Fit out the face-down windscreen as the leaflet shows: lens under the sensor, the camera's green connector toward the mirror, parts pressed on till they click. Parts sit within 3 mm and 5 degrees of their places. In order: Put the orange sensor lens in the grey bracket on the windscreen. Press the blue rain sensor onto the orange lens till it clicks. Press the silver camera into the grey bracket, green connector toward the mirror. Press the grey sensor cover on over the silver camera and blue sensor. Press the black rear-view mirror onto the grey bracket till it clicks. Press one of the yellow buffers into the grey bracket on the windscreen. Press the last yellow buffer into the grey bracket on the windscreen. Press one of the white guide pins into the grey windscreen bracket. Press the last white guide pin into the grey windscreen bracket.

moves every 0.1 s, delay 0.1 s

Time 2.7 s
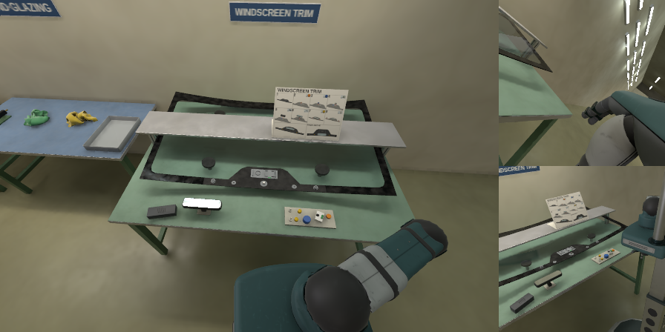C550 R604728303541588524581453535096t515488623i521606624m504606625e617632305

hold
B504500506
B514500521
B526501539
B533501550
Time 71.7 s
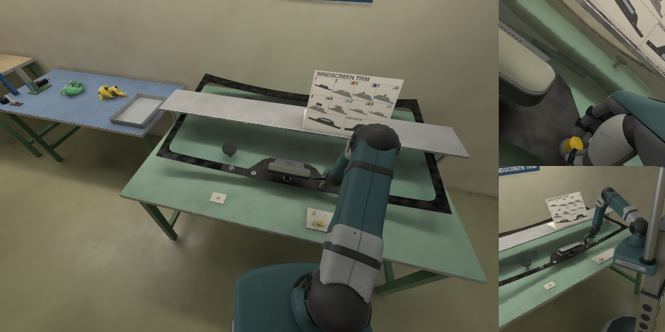C550 R596711404498600500542500591015t515532624i524561625m506562624e573579340

R500505500
R500505500
R500505500
R500504500
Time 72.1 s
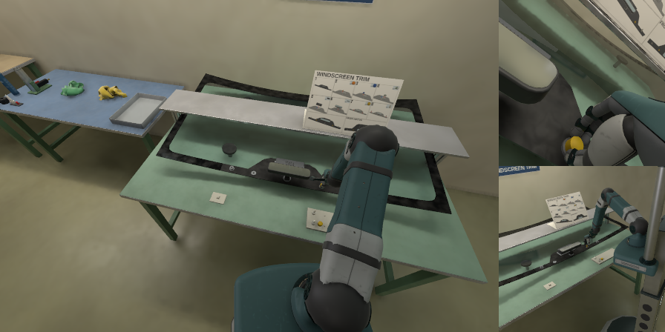C550 R596712404498600501542500591014t515531624i524561625m506561624e574580341

R500503500
R500500500
R500497500
R500497500
hold
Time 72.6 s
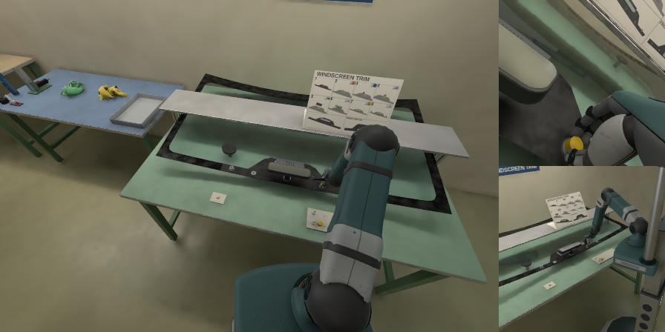C550 R596712404498600500542500591015t515531624i524561625m506562624e573580340

hold
Rt501505499i499497499m500498500
Rt500499500i500499500m500499500
R500492499t500498500i500502500m500502500
R499486495t500496500i500504500m500504500
R496484481t500493500i500509500m500508500
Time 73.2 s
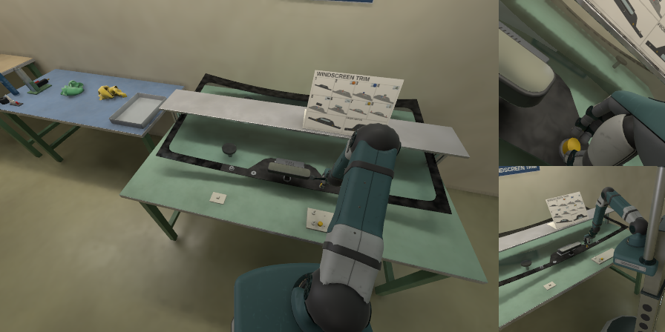C550 R596710403498600501542500591018t515530624i524562625m506563625e573579340

R493487467500501500500
R491497455m500505500
R489508447499501499500t500498500
R488515445499502499500
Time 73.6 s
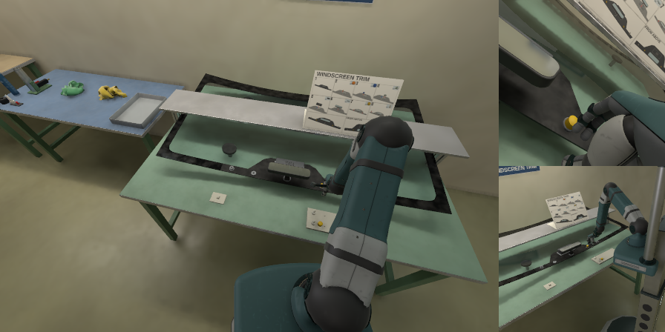C550 R592707385499600501543500590033t515523624i524571625m506571625e573570335

R488519446
R489520448499502500500
R491520453499502500500
R493516464500502500500
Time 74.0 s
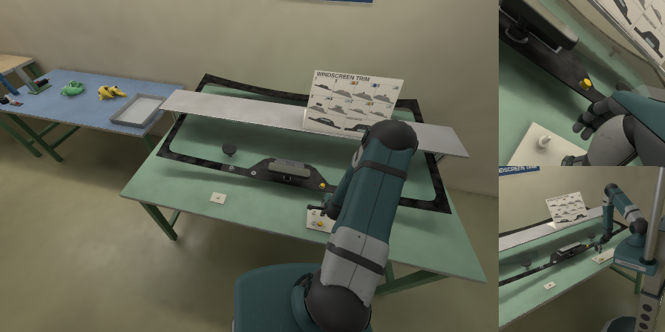C550 R587715363500600500546500589033t515523624i524571625m506571625e577574336

R496511475
R498505487499501500500
hold
R500500500500500500500
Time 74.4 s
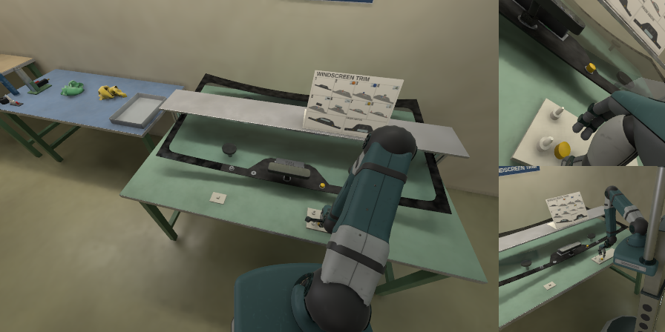C550 R586718357500600500547500588033t515523624i524571625m506571625e579577336

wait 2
R500511500
R500521500
R500521500
R500514500
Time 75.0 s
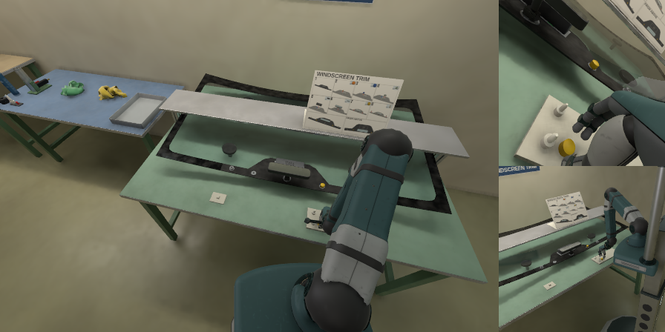C550 R586723356500600500547500588033t515523624i524571625m506571625e580584339

R500507500
hold
hold
hold
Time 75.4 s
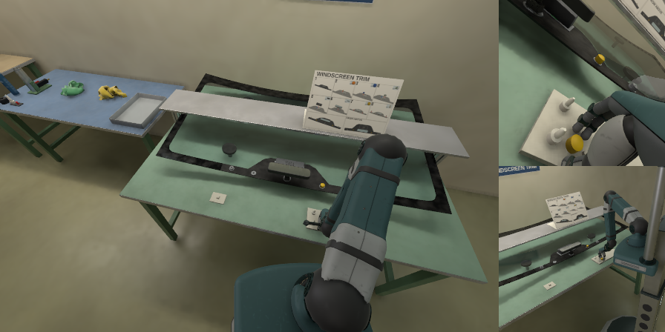C550 R586726357500600500547500588033t515523624i524571625m506571625e581586339

Rt500505500i500495500m500496500
hold
Rt500505500i500495500m500496500
Rt500504500i500495500m500496500
Rt500504500i500495500m500496500
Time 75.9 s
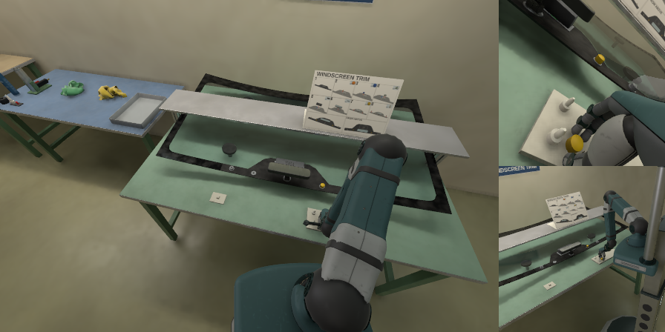C550 R586726357500600500547500588024t515527624i524566625m506567625e581586339

Rt500504500i500494500m500496500
Rt500504500i500494500m500496500
Rt500499500i500499500m500496500
R500495499t500503499i499498499m500500499
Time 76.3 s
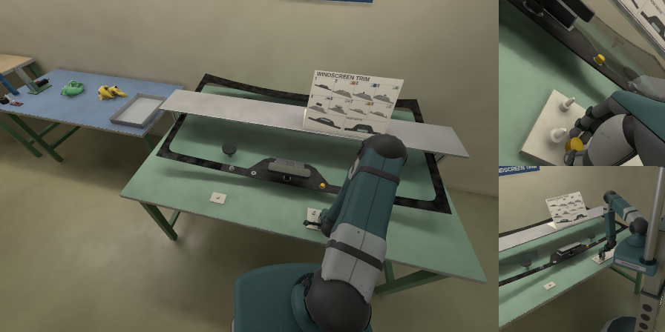C550 R586726357500600500547500588016t515530625i525560626m506563625e581586339

R500488498t501508498i499497499m500499499
R492478493500499500500t501511497i499496499m500498499
R479469485500496500500m500497499
R463467488500491500500i499494498m500495499
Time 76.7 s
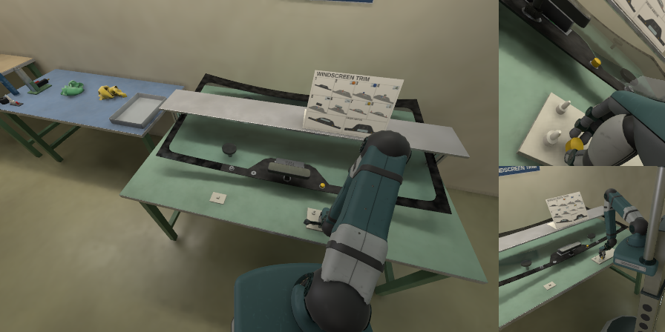C550 R585721355500600500547500588015t515532624i524560626m506563625e579581338

R450471504500485500500t501509498i499493498m500495498
R443478521500482500500
R441485532499480501500t501510497
R441490539499481501500
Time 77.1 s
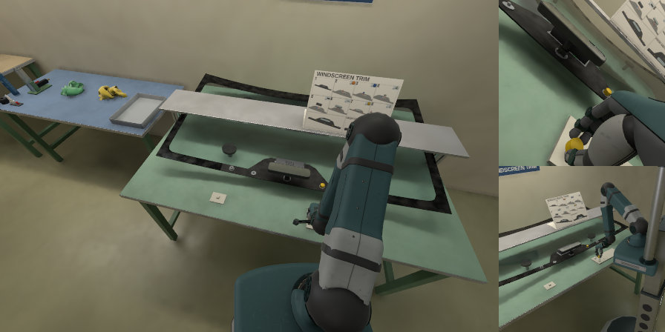C550 R563708357501600500526500597014t515532624i524559626m506562625e559567338

R443492544500483501500
R445495547500484501500
R446497549500486501500
R448498551501488501500
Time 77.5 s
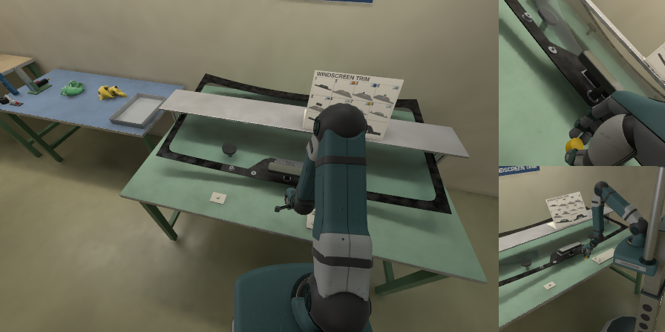C550 R541705376501600499501501600014t515532624i524559626m506563625e542565339

R451499553501489501500
R453500555500491500500
R456501556500492500500
R460502557501494501500
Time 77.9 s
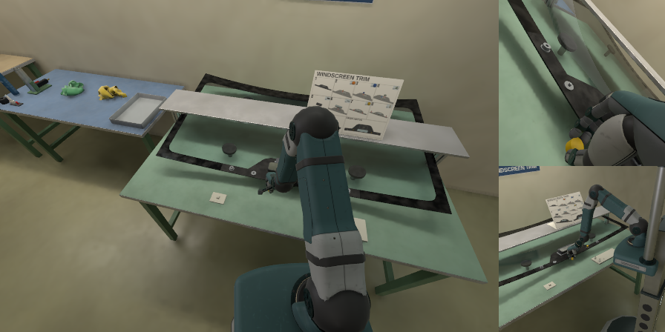C550 R524705395501600499488501599014t515532624i524559626m506563625e534568340

R464503559501496501500
R471503553501497500500
R481502541501498500500
R490501525t502510497
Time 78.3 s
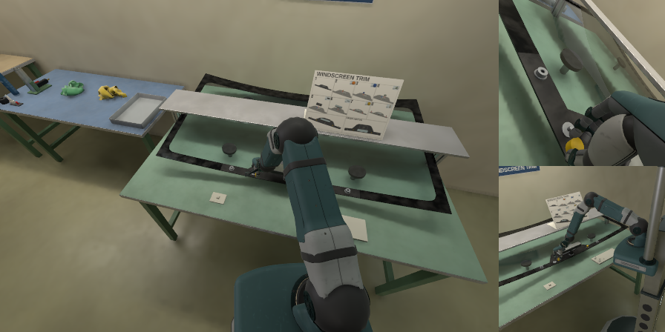C550 R508706421500600499480501598014t515532624i524559626m506563625e527581346

R496500511
hold
hold
hold
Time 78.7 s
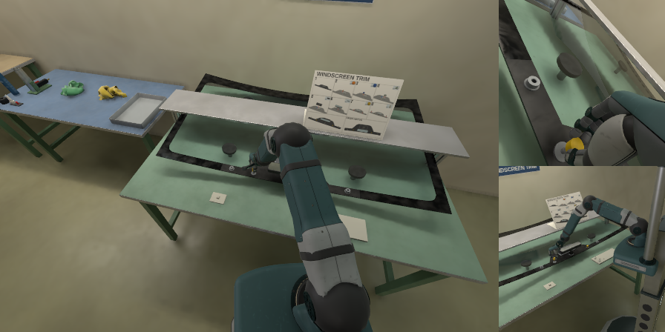C550 R506706426500600500480500598014t515532624i524559626m506563625e527583346

R499504500500503502500
R499508500499505504500
R499508500500504503500
R500507500
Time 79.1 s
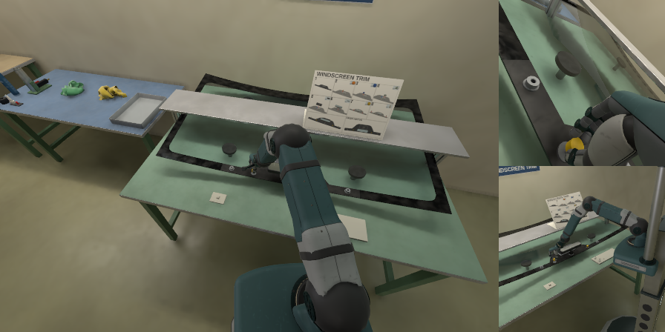C550 R506709426496600500485500599014t515532624i524559626m506563625e526585347

R500506500
R500505500
R500505500
R500505500
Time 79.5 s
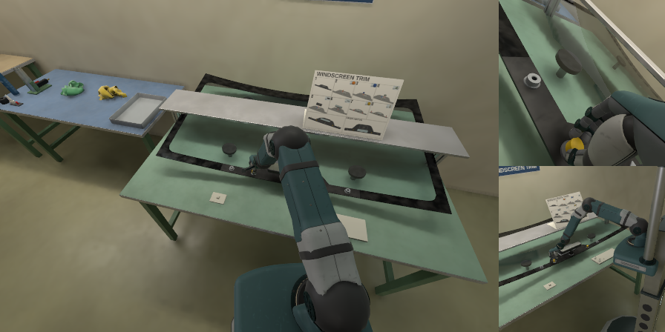C550 R506711426496600500485500599014t515532624i524559626m506563625e526587348

R500505500
R500505500
R500505500
R500505500499500500500
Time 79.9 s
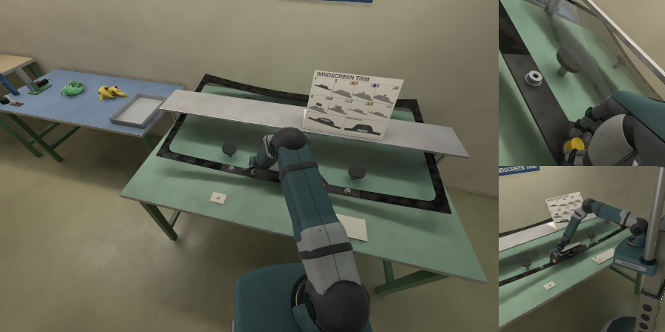C550 R506712426496600500485499599014t515532624i524559625m506562624e526588348

hold
R500503500
R500500499
R500498499
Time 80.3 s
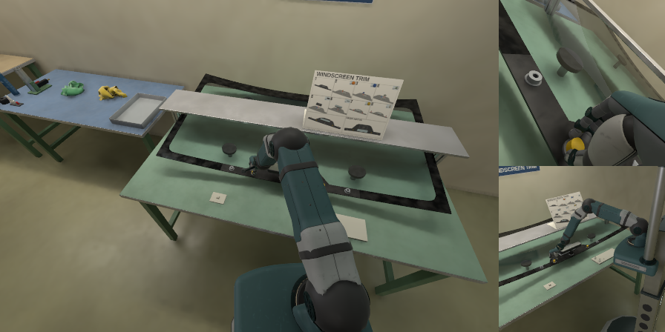C550 R506712426496600500485500599014t515531624i524559625m506562624e526588348

R500498500
R500498500
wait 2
R500499500t501505499i499497499m500498499
Rt500501500i500501500m500499500
R501492498t500498500i500502500m500502500
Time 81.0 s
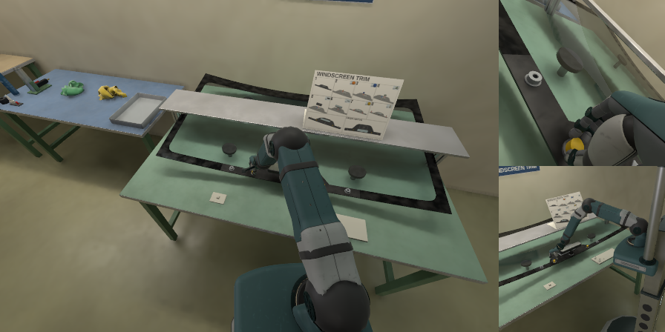C550 R506712426496600499485500599015t515531624i524560626m506563625e526587348

R502483494t500496500i500504500m500504500
R508473483t500493500i500510500m500507500
R515468472500501500500t500495500i500509500m500504500
R525470463500503500500m500502500
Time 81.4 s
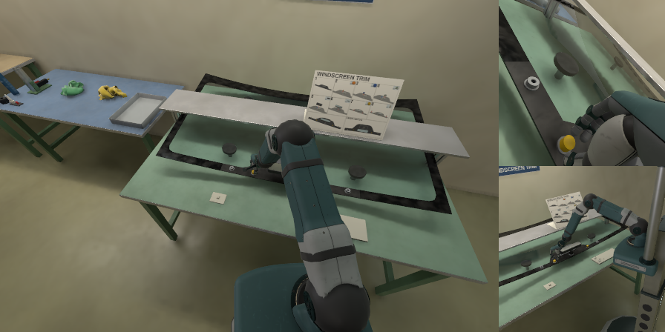C550 R509702419496600500486500599028t515525624i524568626m506569625e528576343

R533476456499504499500i499501499
R538483453499505499500
R541490453499506499500
R544496454499508499500
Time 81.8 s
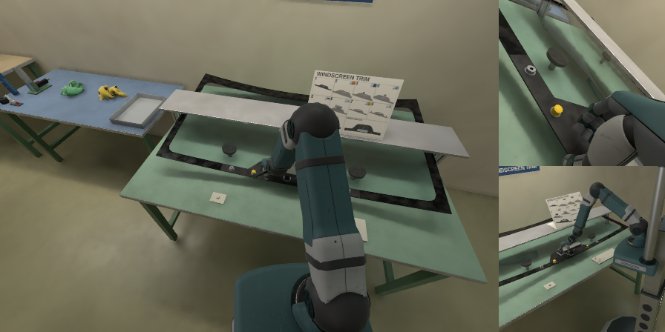C550 R522694402497600500492499600029t515525624i524569625m506569625e533563337

R546501455499509499500
R547506456499510499500
R548509456499510499500
R549512458500511499500
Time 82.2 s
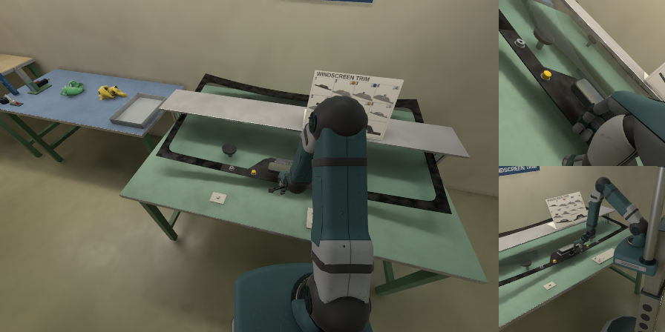C550 R541695384498600500505500600029t515525624i524569625m506569625e542557333

R550516460500512499500
R550521462499514499500
R550524465499514499500
R548529470499514499500
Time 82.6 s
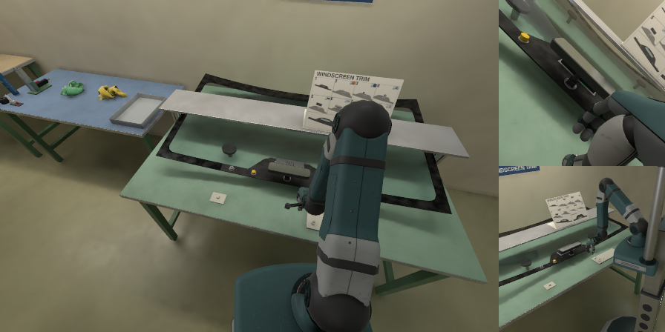C550 R561702367499600500523500597029t515525624i524569625m506569625e555560334

R545532475499513499500
R535529485500510499500
R523522493500506499500
R512512497
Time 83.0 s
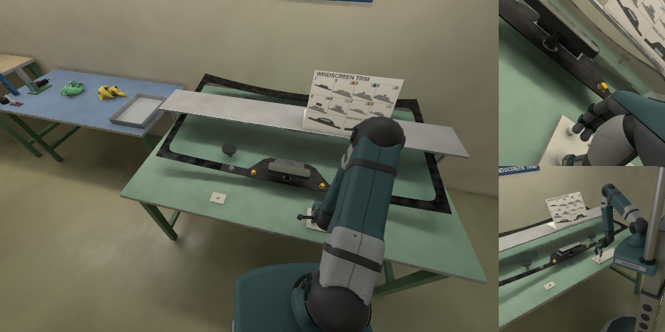C550 R577715359499600500540500592029t515525624i524569625m506569625e572574338

hold
hold
hold
hold
hold
